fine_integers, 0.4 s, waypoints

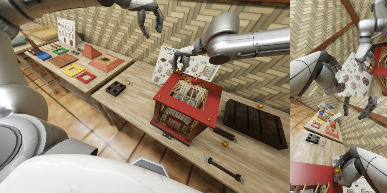R 597 -7 276, -1 -1 -100, 67 74 -1, 16, tips 16 35 134, 27 66 135, 7 67 135, -11 44 63. L 635 150 431, 22 -26 -94, -60 72 -34, 42, tips 14 -22 134, 25 -80 135, 7 -80 135, -11 -80 131. Base. Camera 129 25 584, 61 20 -77, 31 -95 0
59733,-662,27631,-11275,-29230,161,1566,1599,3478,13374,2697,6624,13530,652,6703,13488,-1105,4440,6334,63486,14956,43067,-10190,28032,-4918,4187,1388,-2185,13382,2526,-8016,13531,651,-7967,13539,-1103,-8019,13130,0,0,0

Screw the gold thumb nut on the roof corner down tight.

59617,-437,27760,-22215,-22197,2,89,1702,5592,12673,2397,5415,13137,580,5694,13088,-1105,4558,6041,63426,14931,43108,-10190,28022,-4922,4194,1344,-2185,13377,2528,-8020,13529,651,-7964,13543,-1106,-8079,13127,-11,-2,-1
